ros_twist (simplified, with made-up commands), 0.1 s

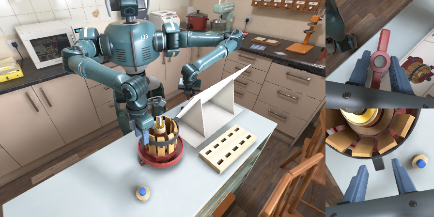R 577 -10 155, 0 -1 -100, 88 48 0, 40. L 249 280 95, -45 21 -87, 41 91 0, 31. Base. Camera 996 3 617, -77 13 -63, 18 98 -2

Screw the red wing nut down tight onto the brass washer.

right_twist: {linear: {x: 0.081, y: -0.079, z: 0.046}, angular: {x: 0.31, y: 0.12, z: -0.92}}
right_gripper: {position: 0.046}
left_twist: {linear: {x: 0.096, y: -0.148, z: 0.164}, angular: {x: 0.01, y: -0.01, z: 1.53}}
left_gripper: {position: 0.000}
cmd_vel: {linear: {x: 0.000, y: 0.000}, angular: {z: 0.00}}
